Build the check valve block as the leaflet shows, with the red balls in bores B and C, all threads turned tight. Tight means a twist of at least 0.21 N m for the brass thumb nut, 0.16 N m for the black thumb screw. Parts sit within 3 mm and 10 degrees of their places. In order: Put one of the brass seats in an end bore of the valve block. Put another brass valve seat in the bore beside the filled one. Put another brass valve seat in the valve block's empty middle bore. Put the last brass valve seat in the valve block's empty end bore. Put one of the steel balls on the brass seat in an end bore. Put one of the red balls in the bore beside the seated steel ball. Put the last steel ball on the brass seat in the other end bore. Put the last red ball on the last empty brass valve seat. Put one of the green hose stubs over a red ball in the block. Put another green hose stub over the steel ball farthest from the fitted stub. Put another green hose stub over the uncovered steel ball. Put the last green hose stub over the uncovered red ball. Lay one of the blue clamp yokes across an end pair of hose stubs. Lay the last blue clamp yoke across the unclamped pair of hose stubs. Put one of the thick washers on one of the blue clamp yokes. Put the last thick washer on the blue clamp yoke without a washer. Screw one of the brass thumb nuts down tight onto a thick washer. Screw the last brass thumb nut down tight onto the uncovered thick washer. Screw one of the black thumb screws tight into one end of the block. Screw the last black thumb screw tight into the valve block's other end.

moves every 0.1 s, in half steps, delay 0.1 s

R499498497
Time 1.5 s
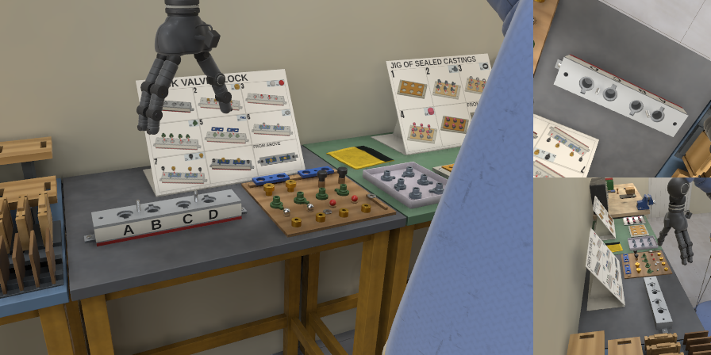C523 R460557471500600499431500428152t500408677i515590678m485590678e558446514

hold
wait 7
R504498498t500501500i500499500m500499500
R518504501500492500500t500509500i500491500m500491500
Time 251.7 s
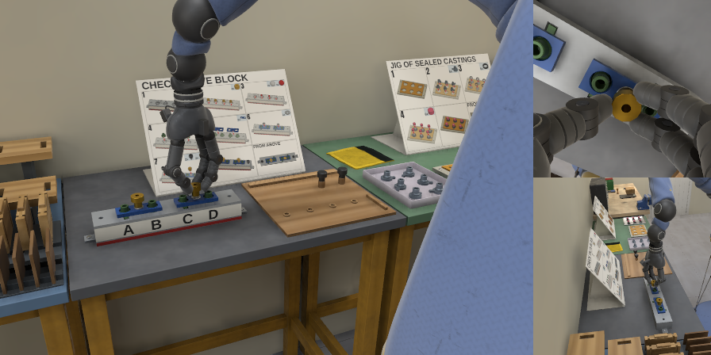C523 R457602490500600500572500570015t500481676i515519678m485517677e547454513

R503498499502602501500
R504498498500602500500
R504498498500602500500e505538528
R504498498500602500500
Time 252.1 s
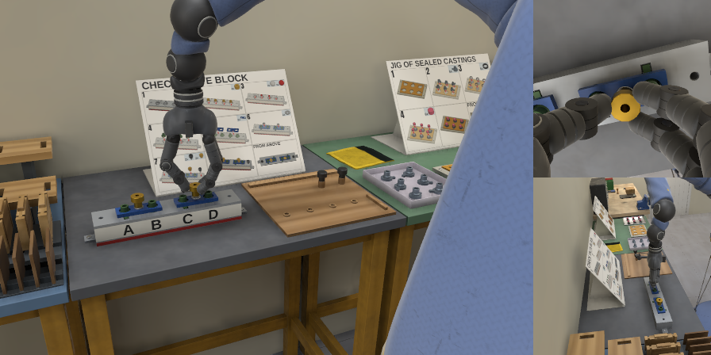C523 R457602491500600500600500501015t500480677i515518678m485517677e549462519

R504498498500604500500e503536523
R506498497500602500500
R506498497500602500500
R505498496500602500500e501536522
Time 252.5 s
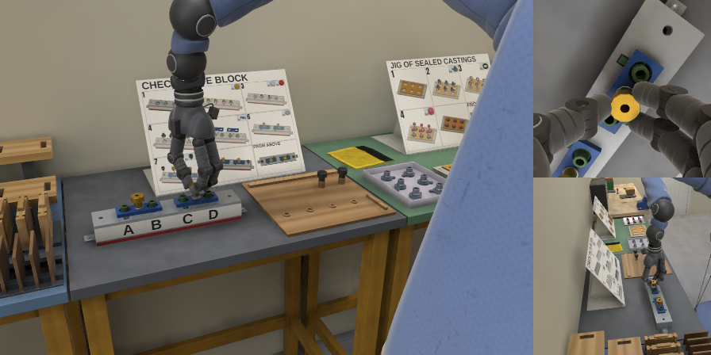C523 R457602491500600500573501432015t500480677i515518677m485517677e550468524

R505500496500602500500
R506498494500602500500e500534516
R506498494500602500500e500534516
R506500494500598500500e502534517
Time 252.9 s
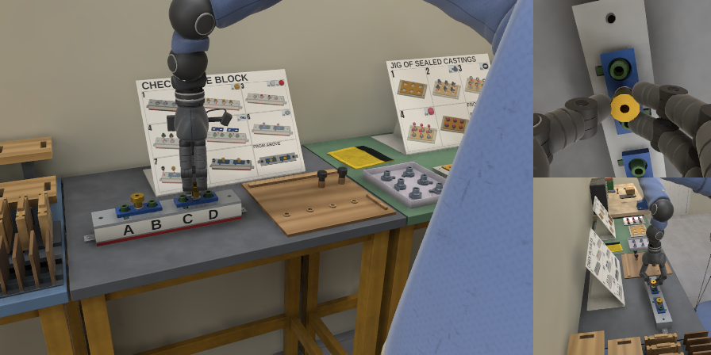C523 R457602492500600501498501400015t500480677i515518677m485517678e552477529

R504498493500598500500e501530514
R505498491500598500500e499532513
R505500491500598500500e499534513
R503498490500598500500e499534513
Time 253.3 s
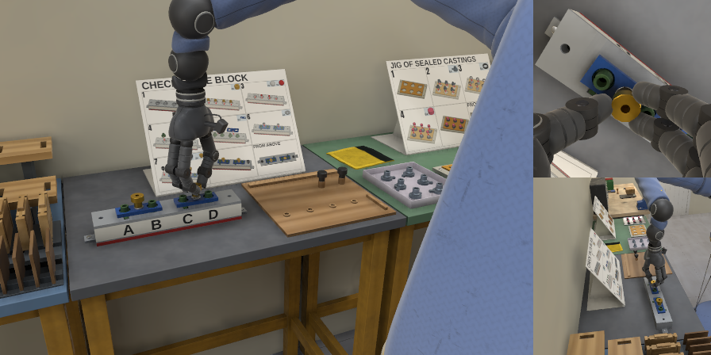C523 R458602492500600501439501421014t500481677i515518678m485518678e552481532

R503498490500600500500e498530511
R501500491499598502500e498530511
R501500491499598502500t500509496i500495498m500494498e498532511
R501498491500598500500t500503499i500498500m500498500e497532510
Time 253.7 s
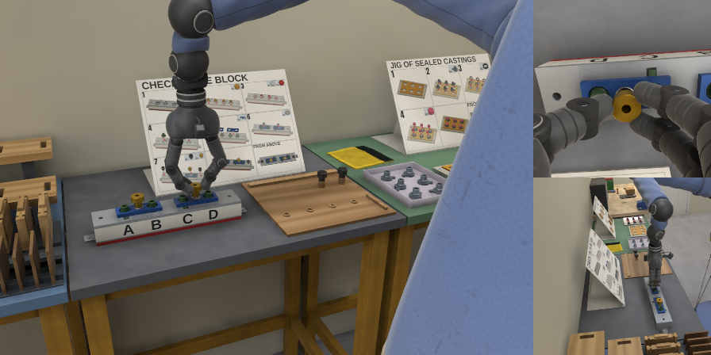C523 R458602491500600501400500491014t500481677i515519678m485518678e553488535

R500500493500596500500t500499500i500501500m500501500e496530507
R498500492500568500500t500497500i500502500m500502500
R500500493500530500500t500496500i500503500m500503500
R500498496t500496500i500504500m500504500
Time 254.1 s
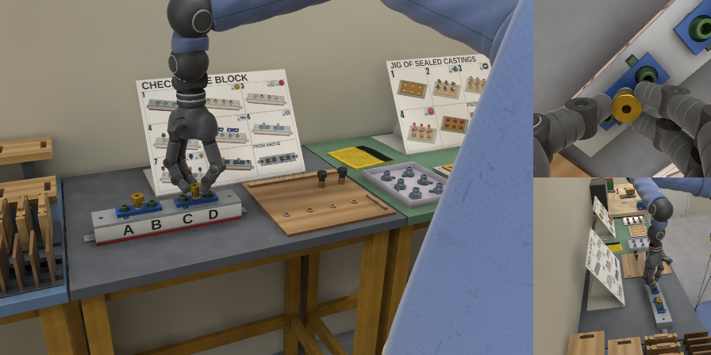C523 R458602491500600501410500544018t500480677i515520678m485520678e552492535

Rt500495500i500505500m500504500
Ri500502500m500504500
R499496497500478500500m500501500
R499496497500440500500
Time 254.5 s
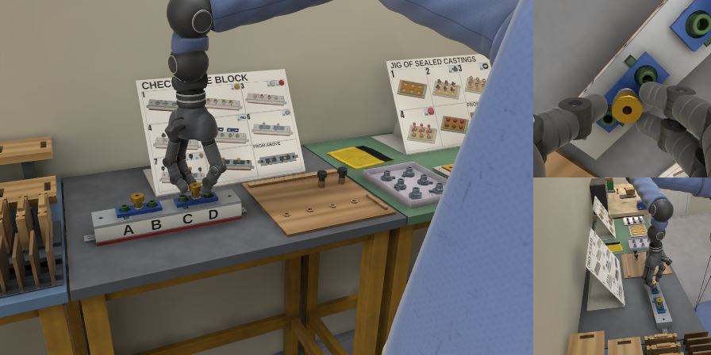C523 R458603490500600501411500546028t500474677i515525678m485525678e552492535

R499498497500412500500e500478493
R501498498501402498500
R501498498501402498500
R500498500500402500500e500482493
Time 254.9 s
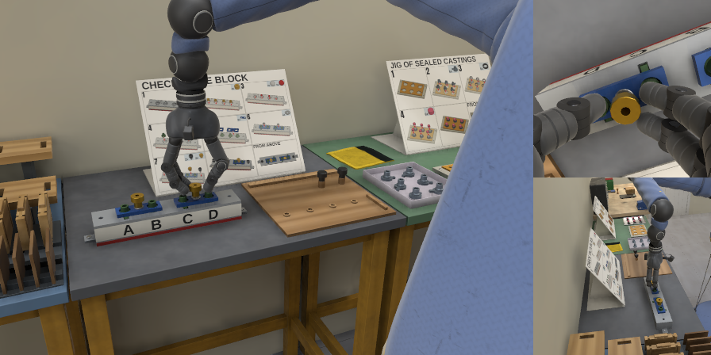C523 R458602490500600501401500484028t500474677i515524678m485525678e552487534

R500496500500402500500
R500496500501402498500e497476489
R498496499501402498500
R497498498501404498500e495476488
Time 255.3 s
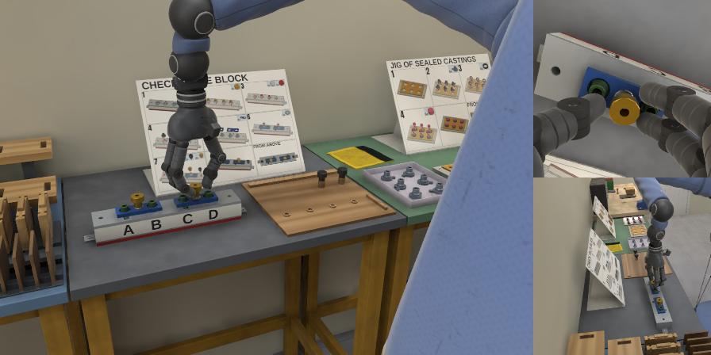C523 R458602491500600501430501428028t500474677i515524678m485525678e552482532

R499498497498402499500
R499496497500402500500e496476486
R499498497500400500500
R499498497501398498500e493470480
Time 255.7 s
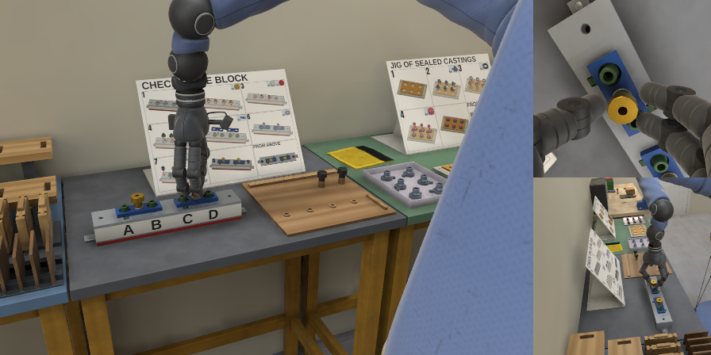C523 R458602491500600500494500400028t500474677i515524678m485525678e551477529

R498496496501398498500
R498496496501398498500
R499496497500398500500e494474483
R499498497500398500500
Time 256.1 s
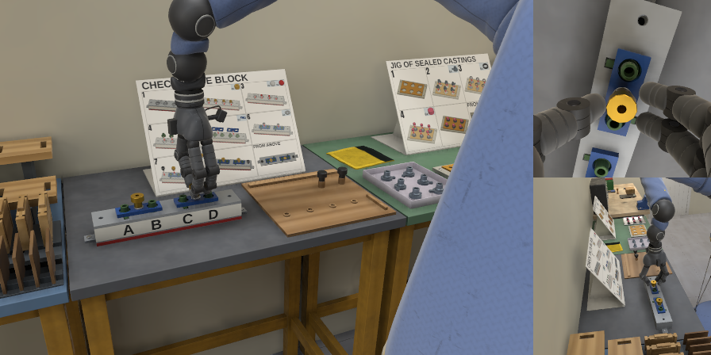C523 R457603491500600501571500430028t500474677i515524678m485525678e550468524

R499496497500396500500e492468477
R500498496501396498500
R500496496501398498500
R501498494500400500500e493472475
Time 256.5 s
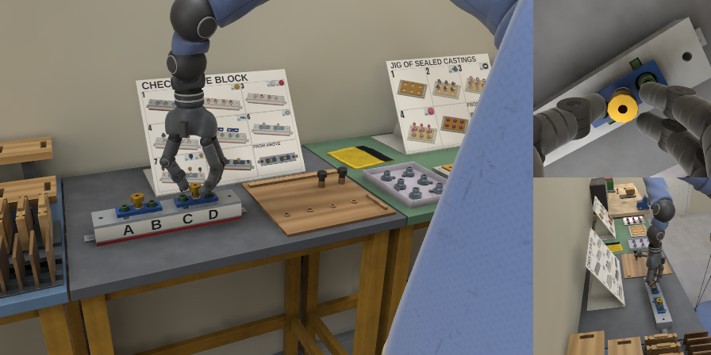C523 R457602491500600501599500489028t500474677i515524678m485525678e548463520

R500496496500398500500
R502496497500398500500
R502496497499398497500e491472472
R502498497499396497500
